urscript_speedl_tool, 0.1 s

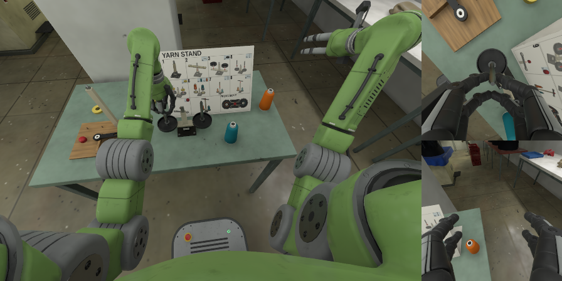R 394 302 572, 7 53 84, 100 1 -9, 116, tips 18 -66 147, 18 66 147, -18 66 146, -18 -66 147. L -181 488 451, -1 100 0, 45 0 89, 6, tips 18 12 146, 18 -11 146, -18 -6 144, -18 5 144. Base. Camera 649, 0 85 53, 100 0 0

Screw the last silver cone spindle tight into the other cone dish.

speedl(in_tool([0.000, 0.000, 0.000, 0.00, 0.00, 0.00]), a=5) # right
rq_move(19) # right
set_thumb([0.000, 0.000, 0.000]) # right
set_index([0.000, 0.000, 0.000]) # right
set_middle([0.000, 0.000, 0.000]) # right
set_ring([0.000, 0.000, 0.000]) # right
speedl(in_tool([0.001, -0.021, 0.001, -0.01, 0.00, 1.14]), a=5) # left
rq_move(255) # left
set_thumb([0.000, 0.000, 0.000]) # left
set_index([0.000, 0.000, 0.000]) # left
set_middle([0.000, 0.000, 0.000]) # left
set_ring([0.000, 0.000, 0.000]) # left
set_base([0.000, 0.000, 0.00])
